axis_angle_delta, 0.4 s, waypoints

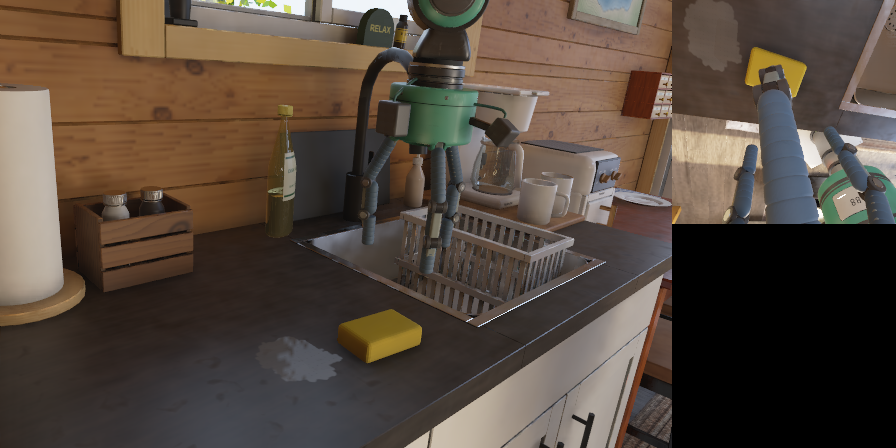R 692 -21 300, 0 -1 -100, 16 -99 1, 103. Camera 789 621 524, 0 -95 -30, -100 -3 8

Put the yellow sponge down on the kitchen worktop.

done
